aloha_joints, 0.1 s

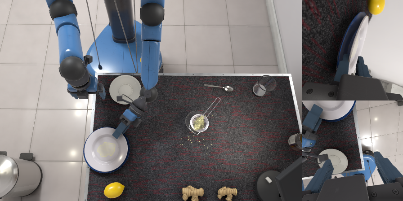R joints -19 41 74 0 -114 19, 620 -34 194, 0 0 -100, 0 -100 0, 94. L joints -3 34 33 84 -35 -9, 745 60 41, 70 -60 -38, 29 -25 92, 20. Torso joints 673. Camera 954 200 1076, -33 0 -94, -1 100 0
[-0.045, 0.586, 0.572, 1.469, -0.603, -0.164, 0.21, -0.324, 0.712, 1.284, 0.000, -1.997, 0.323, 1.00, 0.673]

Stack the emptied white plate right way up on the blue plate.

[-0.060, 0.562, 0.714, 1.101, -0.625, 0.206, 0.21, -0.324, 0.713, 1.284, 0.000, -1.997, 0.323, 1.00, 0.673]
